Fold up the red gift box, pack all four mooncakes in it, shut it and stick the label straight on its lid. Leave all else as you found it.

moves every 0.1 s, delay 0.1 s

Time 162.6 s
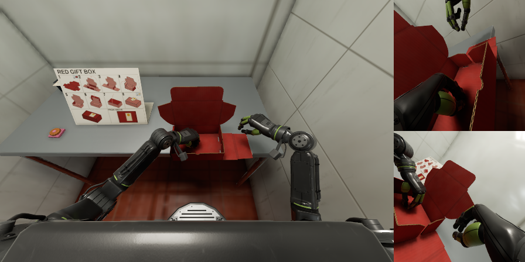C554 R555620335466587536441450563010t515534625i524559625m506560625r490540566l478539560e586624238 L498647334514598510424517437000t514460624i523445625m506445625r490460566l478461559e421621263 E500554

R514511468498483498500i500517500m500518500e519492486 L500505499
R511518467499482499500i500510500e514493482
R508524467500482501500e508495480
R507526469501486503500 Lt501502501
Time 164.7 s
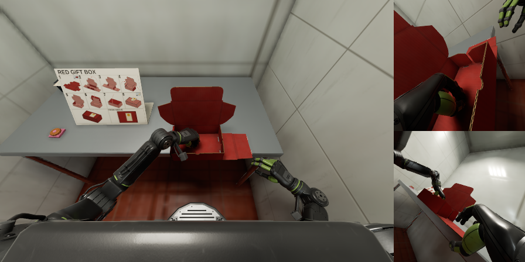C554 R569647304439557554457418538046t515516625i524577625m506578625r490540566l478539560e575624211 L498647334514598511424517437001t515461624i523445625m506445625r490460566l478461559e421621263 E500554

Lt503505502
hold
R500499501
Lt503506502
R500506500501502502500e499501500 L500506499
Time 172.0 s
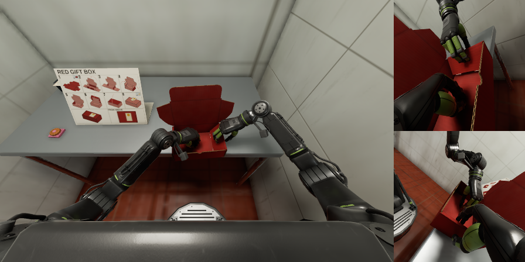C554 R534638336486599498401486490033t516531623i524578625m507579625r490540563l479539557e597604277 L498647335515598512425519437002t516461624i523445625m506445625r490460566l478461559e421621263 E500554

hold
hold
hold
Lt500519504
hold
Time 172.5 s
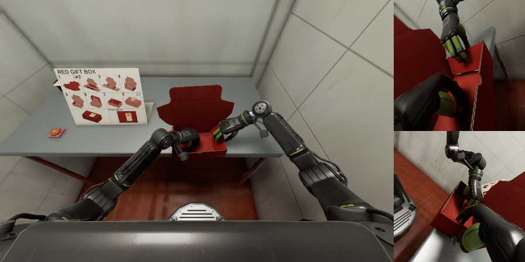C554 R534638336486599498401486490032t516531623i524578626m507578625r490540563l479539557e597604277 L499647334515598511424519437001t515461624i523445625m506445625r490460566l478461559e421621263 E500554

Lt499519504
hold
hold
Lt499519503
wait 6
R501500500501500499500 Lt499518503
R501501500501500498500
R501501500500500497500
R500501500500499497500 Lt499518504
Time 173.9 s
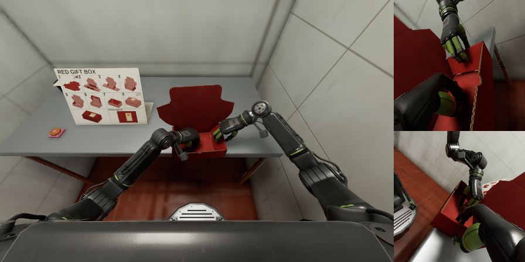C554 R534638336488599499401488490031t516531623i524577626m507577625r490540563l479539557e597604278 L499647334515598511424519437001t515461624i523445625m506445625r490460566l478461559e421621263 E500554

R500502500500499497500
R500502499
hold
R501501500500500500500
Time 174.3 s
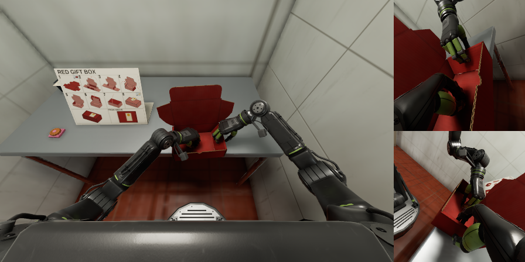C554 R534639336491600498401491489030t516531623i524576626m507576625r490540563l479539557e597603278 L499647334515598511424519437001t515461624i523445625m506445625r490460566l478461559e421621263 E500554

R501501500500500502500
R502501500500500503500
R502500500500500503500
R502499500500500503500t500501500
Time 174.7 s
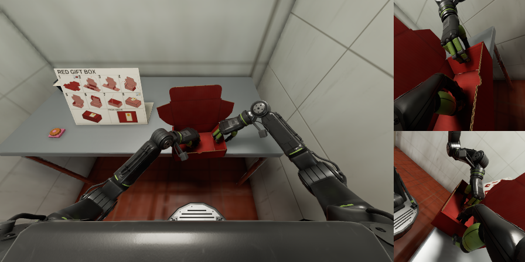C554 R534639336488599498401488489030t516531623i524576626m507576625r490540563l479539557e597604278 L499647334515598511424519437001t515461624i523445625m506445625r490460566l478461559e421621263 E500554

R502499500500500503500t500504499i499495499m500496499r500501499
Rt500505499m499495499l500501499
Rt500505499i499494499m499494499 Lt499518503
Rt500505499i500493499m500494499r499500499
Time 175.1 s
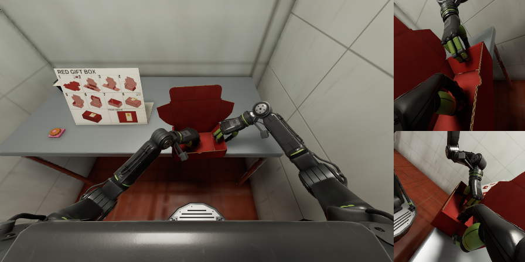C554 R534639336485599498402484489026t516535622i523576625m506576625r490541562l479540556e597604277 L499647334515598511424519437001t515460624i523445625m506445625r490460566l478461559e421621263 E500554

Rt500505499i500492499m500493499l500500499
Rt500505499m500493499r500500499
Rt500505498i499492498m500492498
Rt501505498i499491498m500491497r500501499
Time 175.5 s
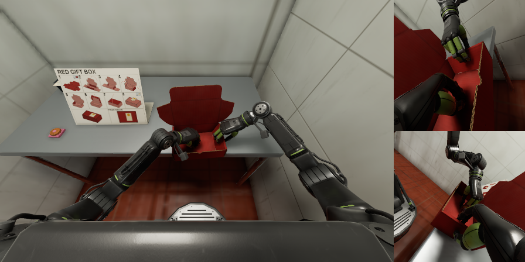C554 R534639336485599498402485489017t516540621i524573625m506573625r490541561l478540555e597604277 L499647334515598511424519437001t515460624i523445625m506445625r490460566l478461559e422621263 E500554

Rt501506498i499491498l500500499
Rt501506498m500492498r500500499 Lt499519502
R500498500t501507498i499491499m499492498r500500499 L498507497498499501500m500499500
R498498500t501508497i499490498m499491497r500500499l501501499 L500497497496496500500
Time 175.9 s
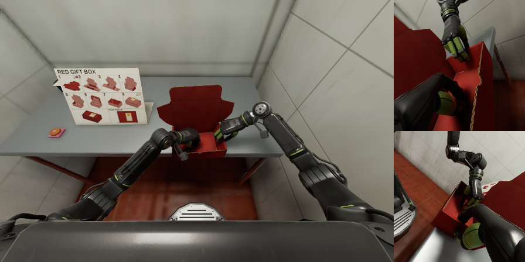C554 R534639336485599498402485489013t516542621i523571625m507571625r490541560l478540554e597604277 L498647334515598511425518437001t515460623i523445625m506445625r490460566l478461559e422621263 E500554

R497498500t501510496i499490498m499490497 L504490498493493498500
Rt501513495i499490498m500490497r500501499 L508491500492490495500
R498498499t502515494i499490498l500500499 L510495501491487494500t501492500
Rt502516493i499489497m500490496r500500499 L510499500490486495500t501486499
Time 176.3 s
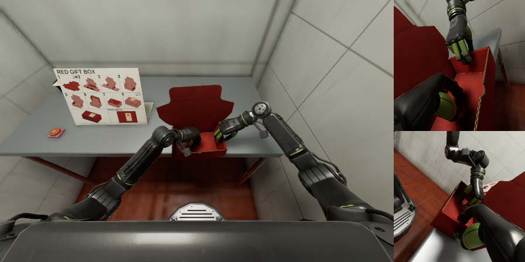C554 R534639336485599498402485489012t516541621i523569625m506569625r490542559l479541554e597604276 L501645333518598502434514426019t514478626i523445625m506444625r490460566l478461559e427622263 E500554

Rt502518492m500489496 L510499500489487495500t501486498
L510499501490487494500e511500504
Rt502520491i499488497m499488496r500501499l500501499 L509499502490486494500t500496499e504498507
L509500501490487493500e503498506
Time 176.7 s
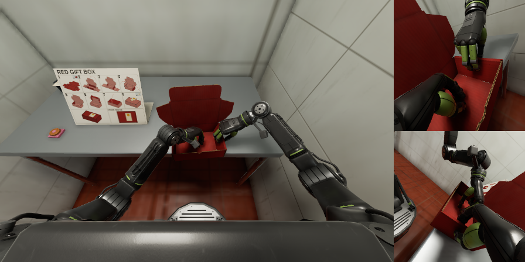C554 R533639336485599498402485489012t516541621i523568625m507568625r490542558l478541553e596604276 L506645334527596491452506413004t515463624i523445625m506444625r490460566l478461559e432623264 E500554

Rt503522489i499486496m499487495r499501499 L510501499491487492500e503499503
L510502499492487492500e501500501
Rt503524488i498485496m500486495r500500499l500500499 L510503499493487491500e501501499
L510503499493487490500e501501498
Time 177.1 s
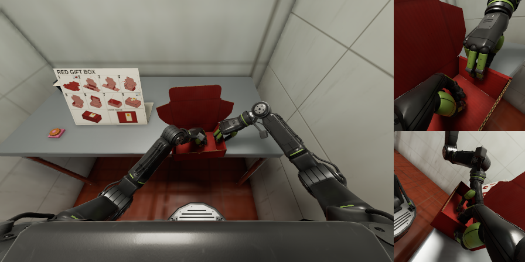C554 R533639336485599498402484489012t516542621i524568625m506568625r490543557l478542552e596604276 L511646334541590485470497405003t515462624i523445625m506444625r490460566l478461559e433623265 E500554

L510503498493487490500e501501498
L510503498494489492500e501501499
L509502499495492494500e501500502
R499498499500500501500 L509502499497495496500e501498504
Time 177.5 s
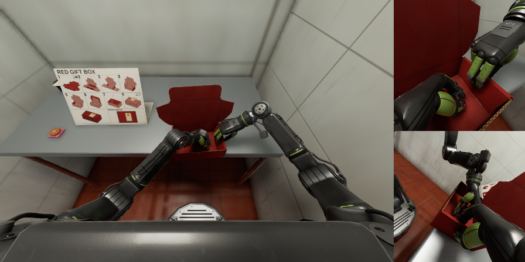C554 R533639336485599498402484489011t516541622i523568625m507568625r490543557l478542551e597604277 L516646334555582485487490401002t515462624i523445625m506446624r490460566l478461559e434623264 E500554

L509501499e502498506
L509501500m500497502e502497507
R499497499500500501500 L509501500m500496502e503497507
L508501500m500495503
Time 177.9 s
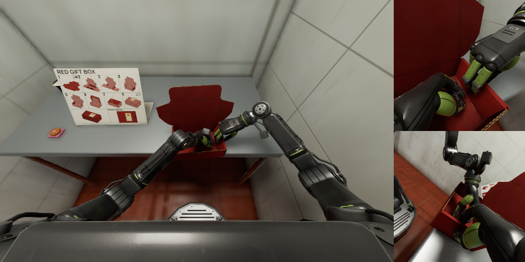C554 R533639335484599498402483489011t516541622i523568625m507568625r490543557l478542551e596605276 L520647334558580485490489401001t515462624i523445625m506447623r490460566l478461559e434622267 E500554

R499496500 L508501499
L508501499m501494504
R499496499 L508502498i501499500m501493504
R498496499t503526487i499487496r500501499 L508502498i501498501m501492504
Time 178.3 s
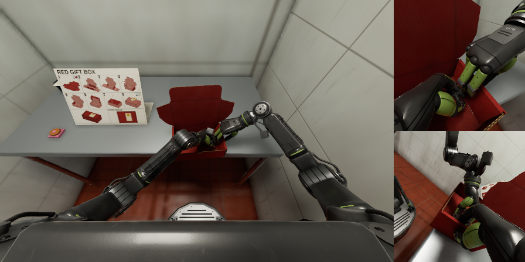C554 R534638336483599498402483490010t516541622i523566625m507566625r490543557l478542551e597604276 L523647335558580486491489401001t515462624i523446625m506447624r490460566l478461559e437622268 E500554

L509502498
L509501498i501497501m501491504
L508502498i501496501m501490505
R497495499t503527486i499490497m499490496 L506502498
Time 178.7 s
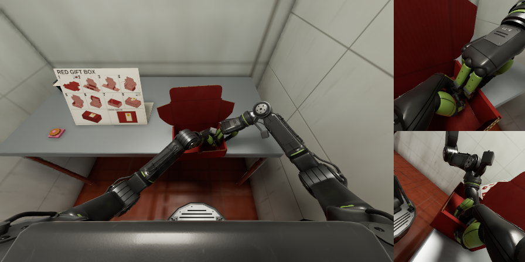C554 R534638335483599498402483490004t516544621i523563624m506563624r490543556l478542551e597604276 L527646335558580486490489401002t515462624i524445625m506446624r490460566l478461559e440622269 E500554

R497495499i499490497 L504502498i500498501m500490505
hold
Li501497501m500489505
hold
Lm501488505
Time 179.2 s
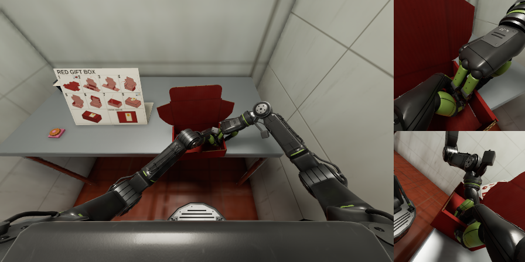C554 R534638336483599498402483490004t516543622i523562624m506562624r490543556l478542551e597604276 L527646335557581486491489401001t515462624i523445625m506446624r490460566l478461559e440622269 E500554

L503502498
L504501498i502496501
L505500498m501487505
L506500498500502500500m501487506
Rt504527485 L507500498m501486506
L507501498i502495502
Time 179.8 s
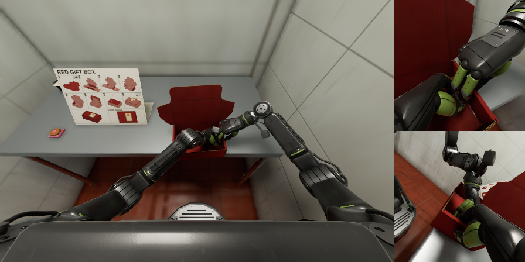C554 R535638336484599498402483490004t515543622i523562624m506562624r490543556l478542551e597604276 L528646335557581485490489401001t515462624i523446625m506446625r490460566l478461559e441622270 E500554

Rt503526486m500492497 L507501498
L508501498i503494502m501486505
Ri499492497 Li503493502
Li503492503m500485506
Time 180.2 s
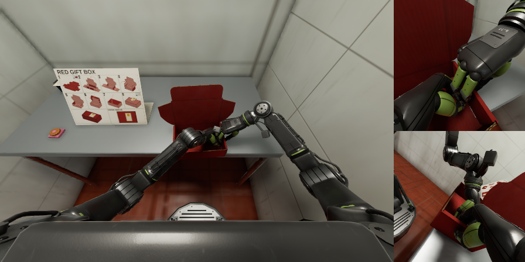C554 R535638336484599498402484490004t515542622i523561624m506561624r490543556l478542551e597604276 L529646336556581485490489401001t515462624i523447624m506445625r490460566l478461559e442621270 E500554

hold
Li504491503m500485506
Rt504528485 Li504490503
hold
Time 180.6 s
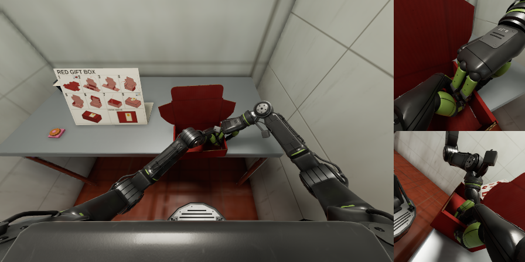C554 R535638336484599498402484490004t515542622i523561624m506560624r490543556l478542551e597604276 L529646336556581485490489401001t515462624i523447625m506445625r490460566l478461559e442621270 E500554

R492496498 L507500497i504489503m501485506
Ri499493498 L508500497
R491496499t504526487i498489496m499490495 L509499497i505488503
L510499497m501484505
R491497498 L510499497i505488503
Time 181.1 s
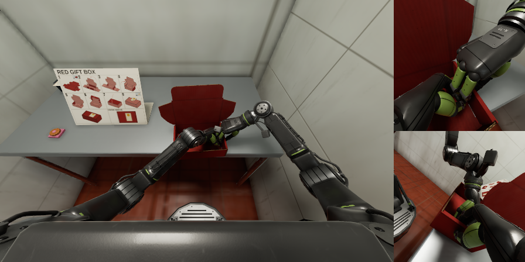C554 R535638336484599498402484490004t515540623i522559624m506559623r490543556l478542551e597604277 L529646336556582485491488401002t515462624i523446625m506444626r490460566l478461559e442621271 E500554

Rt504529485 Li505488502
R491497497500500502500 Lm500486505
Lm500487505
R491498498t504531485 Lm500488505
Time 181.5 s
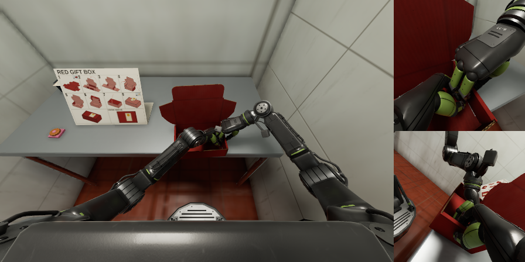C554 R535638336484599498402484490004t515537624i522556623m505557623r490543556l478542551e597604276 L529646336556582485491488401004t515462624i523445624m506442626r490460566l478461559e443621271 E500554

hold
Li505489503
Rt503527488i500496498m500496498 L505499496i505488504m500490504
R492498497500499500500t503522491i500498499m501499499 L498499496
